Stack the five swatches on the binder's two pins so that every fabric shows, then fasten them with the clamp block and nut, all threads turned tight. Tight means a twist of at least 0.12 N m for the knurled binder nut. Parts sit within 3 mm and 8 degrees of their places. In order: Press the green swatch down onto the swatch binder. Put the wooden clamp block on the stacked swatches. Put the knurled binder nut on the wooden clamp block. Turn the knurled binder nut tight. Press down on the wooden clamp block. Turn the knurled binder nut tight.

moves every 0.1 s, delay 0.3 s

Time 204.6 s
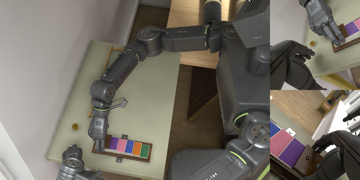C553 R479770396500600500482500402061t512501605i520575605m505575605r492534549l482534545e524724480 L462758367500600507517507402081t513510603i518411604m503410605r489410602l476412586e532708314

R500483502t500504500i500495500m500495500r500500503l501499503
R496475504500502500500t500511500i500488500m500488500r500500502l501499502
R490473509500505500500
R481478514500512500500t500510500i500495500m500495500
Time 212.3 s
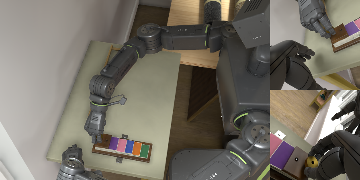C553 R477764397500600500473500404018t512522604i520552605m505554605r492535547l482535543e524722481 L462758367500600507517507402081t513510603i518411604m503410605r489410602l476412586e532708314

R502500501500537500500t503512497m500494497r499501500
R502499501500542500500
R502499501500543500500
R502499501499542501500
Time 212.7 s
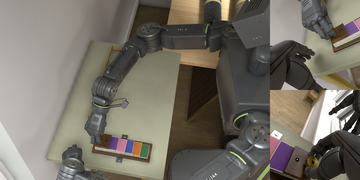C553 R476765397500600500457500410018t512522604i520552605m505554605r492535547l482535543e524721482 L462758367500600507517507402081t513510603i518411604m503410605r489410602l476412586e532708314

R502499501499531501500
hold
R502499501500507500500
hold
